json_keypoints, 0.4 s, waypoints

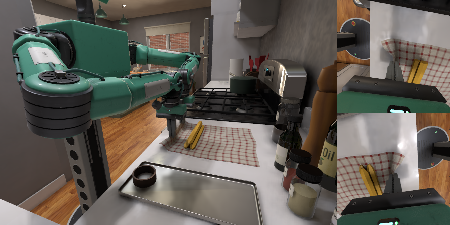R 471 -59 39, 0 2 -100, -100 -2 0, 2. L 461 100 39, -1 1 -100, 100 2 -1, 2. Base. Camera 704 -613 320, -38 87 -30, 92 39 -4
{"right": {"points": [471.1, -60.6, 159.3, 482.2, -58.3, 39.3, 460.2, -58.8, 39.3]}, "left": {"points": [461.8, 98.5, 159.2, 472.3, 99.8, 39.2, 450.1, 99.4, 39.3]}, "base": [0.0, 0.0, 0.000]}

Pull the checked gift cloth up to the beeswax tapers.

{"right": {"points": [528.2, -59.5, 198.8, 527.2, -57.2, 78.2, 504.4, -57.7, 80.6]}, "left": {"points": [518.7, 99.4, 197.6, 517.6, 100.8, 77.1, 494.6, 100.4, 79.5]}, "base": [-0.2, 0.2, 0.000]}
